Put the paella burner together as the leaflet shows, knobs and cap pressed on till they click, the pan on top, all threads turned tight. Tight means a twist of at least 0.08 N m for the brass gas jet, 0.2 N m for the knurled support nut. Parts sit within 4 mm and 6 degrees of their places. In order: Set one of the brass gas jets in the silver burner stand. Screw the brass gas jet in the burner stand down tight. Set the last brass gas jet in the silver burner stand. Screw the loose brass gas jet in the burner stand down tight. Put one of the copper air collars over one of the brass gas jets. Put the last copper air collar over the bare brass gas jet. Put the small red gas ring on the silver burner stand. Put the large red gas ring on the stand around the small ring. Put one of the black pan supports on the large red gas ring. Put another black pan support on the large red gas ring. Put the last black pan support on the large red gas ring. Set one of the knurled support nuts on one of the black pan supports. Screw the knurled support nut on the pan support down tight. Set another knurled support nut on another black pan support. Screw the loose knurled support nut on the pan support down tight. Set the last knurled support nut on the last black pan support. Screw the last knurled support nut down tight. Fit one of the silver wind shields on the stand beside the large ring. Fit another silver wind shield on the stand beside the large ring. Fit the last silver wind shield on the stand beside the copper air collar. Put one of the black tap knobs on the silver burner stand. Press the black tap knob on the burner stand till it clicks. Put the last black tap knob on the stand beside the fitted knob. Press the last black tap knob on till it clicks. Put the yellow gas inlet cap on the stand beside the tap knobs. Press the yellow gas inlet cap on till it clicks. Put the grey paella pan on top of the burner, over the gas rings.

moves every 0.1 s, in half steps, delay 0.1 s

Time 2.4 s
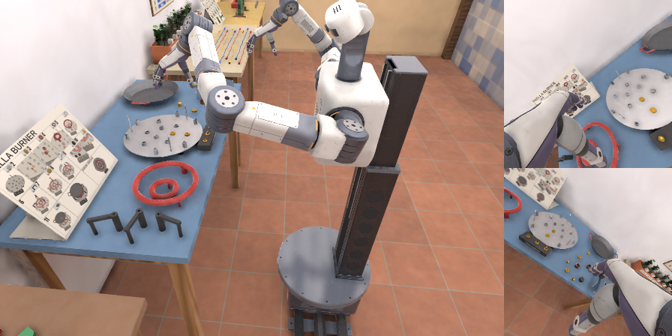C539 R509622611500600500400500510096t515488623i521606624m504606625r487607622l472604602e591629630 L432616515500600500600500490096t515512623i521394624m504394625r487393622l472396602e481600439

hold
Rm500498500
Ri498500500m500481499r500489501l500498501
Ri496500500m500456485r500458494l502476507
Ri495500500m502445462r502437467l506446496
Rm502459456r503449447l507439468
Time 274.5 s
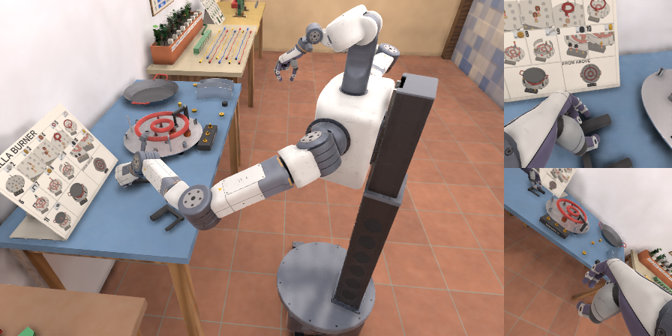C539 R536647602500600500401500512035t515522624i524571625m506571625r490540566l478540560e639622593 L383698487495584553599500510023t515480624i515427625m506456574r490460566l479461560e465652401

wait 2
Lt500495500i500504500
hold
Lt500495500i500504500
Lt500496500i500504500
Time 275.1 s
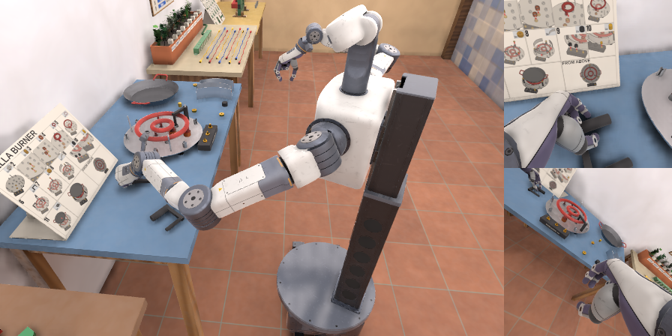C539 R536647602500600500401500512035t515522624i524571625m506571625r490540566l478540560e639622593 L383699487495584553599500510017t515476624i515430625m506456574r490460566l479461560e465652401

Lt500496500i500504500
Li500504500
Lt500496500i500505500
Lt500496500i500505500
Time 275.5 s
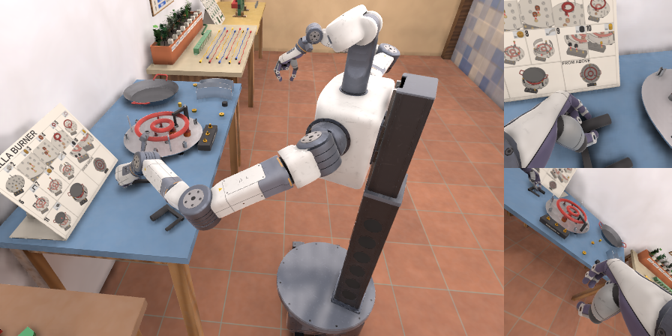C539 R536647602500600500401500512035t515522624i524571625m506571625r490540566l478540560e639622593 L383699487495584553599500510010t515471624i516435625m506456574r490460566l479461560e465652401

Lt500496500i500505500
Lt500495498i500506498m500500499r500500499
Lt501485495i502516494m500500497r500500497l500500498
Lt502475490i504525489l501500497
Lt503473490i505525489m500500497r500500497
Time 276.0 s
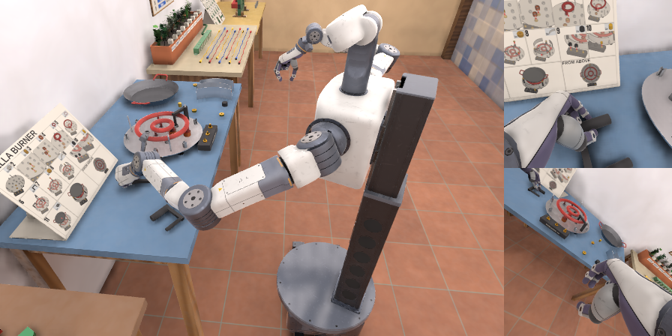C539 R536647602500600500401500512035t515522624i524571625m506571625r490540566l478540560e639622593 L383699487495584553599500510007t515469624i515438625m506456572r490460564l479461558e465652401

Lt503473489i505525489m500500497r500500497l501499497
Lm500500497r500500497
Lm500500497r500500497l500500498
Lt502474490i505526489m500500497r500500497l500500498
L500496500498500499500
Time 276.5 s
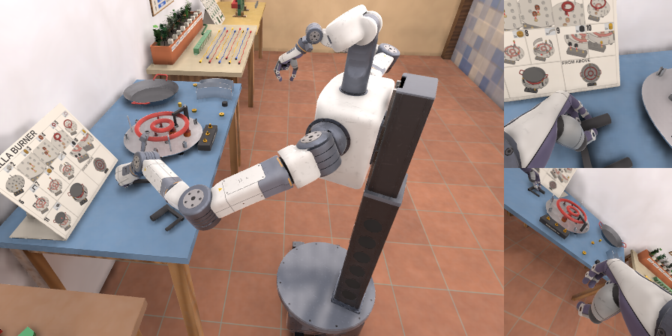C539 R536647602500600500401500512035t515522624i524571625m506571625r490540566l478540560e639622593 L383699487495584553599500510006t515468624i515438625m507456568r490460560l479460555e465652401

L502492501491500498500m500500497r500499497l500499498
L503486502481502498500
L504480505471504498500m500500497l500499498
L502476507467506497500r499499499
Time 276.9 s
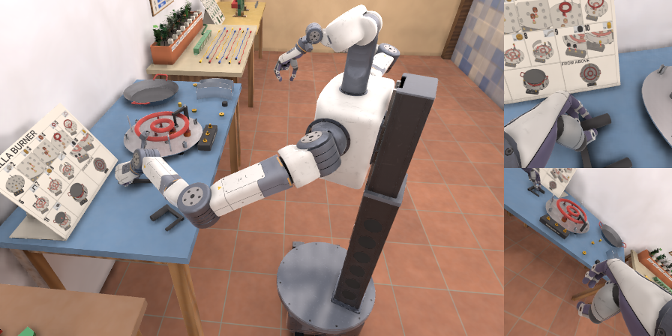C539 R536647602500600500401500512035t515522624i524571625m506571625r490540566l478540560e639622593 L383697487496590543600500509006t515468624i515438625m507456565r490459557l479459552e463650404

L504476505470508497500
L505480504471508498500
L505484504474508498500t504474489i505525489m500499499r500499499l500499500
L505486504474508498500
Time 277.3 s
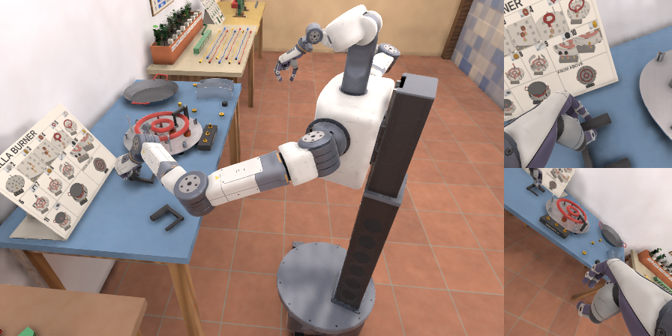C539 R536647602500600500401500512035t515522624i524571625m506571625r490540566l478540560e639622593 L384693487499597526600500504006t514468624i516439625m507456563r490458557l478459551e461645411

L506486505473508499500
L506488505473508499500
L508488506474508501500
L508490503474508501500
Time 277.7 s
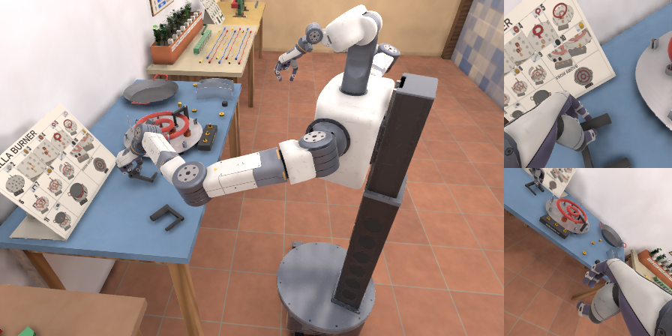C539 R536648602500600500401500512035t515522624i524571625m506571625r490540566l478540560e639622593 L385691488500600506600500498006t514468624i515439625m507455563r490458556l478458551e459642416

L508490506474510501500e495480526
L509492504473512499500e495480526
L509492504474512501500e495484526
L509494504476510502500e497488523
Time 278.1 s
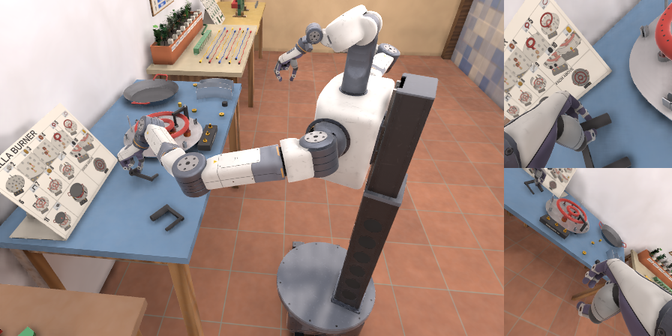C539 R536648602500600500401500512035t515522624i524571625m506571625r490540566l478540560e639622593 L387690488499599487600500490006t515468624i515439625m507455563r490458556l478458551e459638422

L509492504475512503500
L511494506473512502500
L510496503475512503500
L511496506478512503500
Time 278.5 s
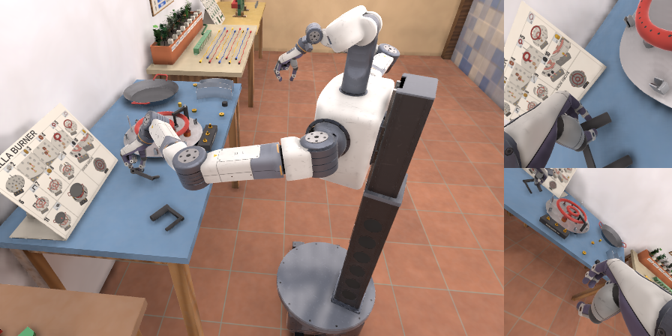C539 R536647602500600500401500512035t515522624i524571625m506571625r490540566l478540560e639622593 L389689488494595470598500482006t516468624i515439625m507455563r490458556l478458551e458636426

L512496501476512505500
L512496504474514505500
L514498505474514505500
L512498504476512505500
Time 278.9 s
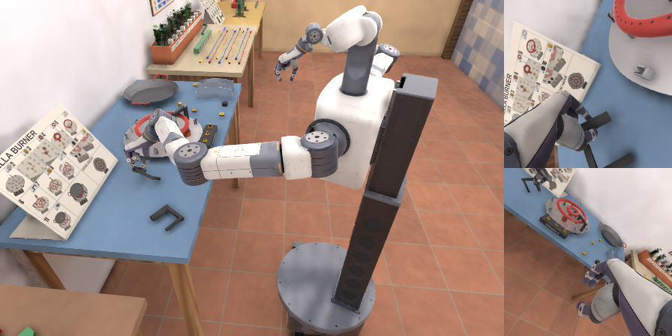C539 R536647602500600500401500512035t515522624i524571625m506571625r490540566l478540560e639622593 L391688488487588455596500473006t516468624i515439625m507455563r490458556l478458551e459635429

L513498502478512506500
L513500502477514507500
L515500504476514509500
L513502502477514507500
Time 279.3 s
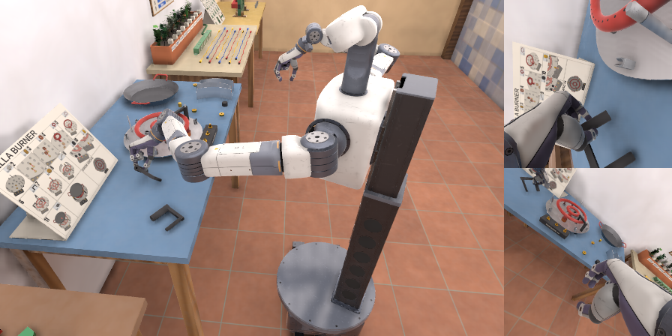C539 R536647602500600500401500512035t515522624i524571625m506571625r490540566l478540560e639622593 L393688488478579443593500464006t517468624i515439625m507455563r490458556l478458551e459635431

L513502502478514509500e500492503
L514502501478514509500
L516502499476516512500
L517506501475518513500
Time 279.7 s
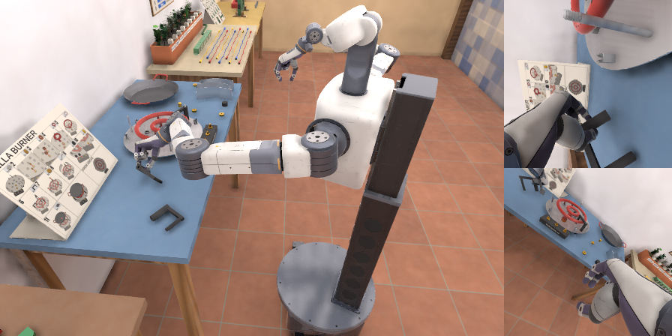C539 R536647602500600500401500512035t515522624i524571625m506571625r490540566l478540560e639622593 L395688488466567434589500455006t517468624i515439625m507455563r490458556l478458551e459634432

L517506501476516512500
L514504501480514510500
L510502500487510508500
L506502499491506506500t501474490r500499500
